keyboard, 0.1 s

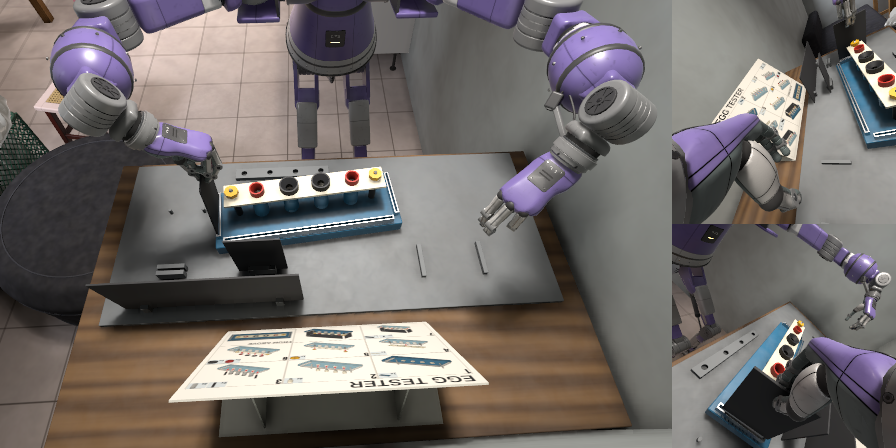R -254 593 448, 2 100 -8, 98 0 21, 0, tips 15 37 124, 24 52 125, 7 51 125, -10 42 56. L 299 562 338, 0 100 0, 81 0 58, 47, tips 15 -16 124, 24 -78 126, 6 -78 126, -10 -40 66. Base. Camera 797, 1 87 49, 100 -1 0

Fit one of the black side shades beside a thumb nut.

R> f2
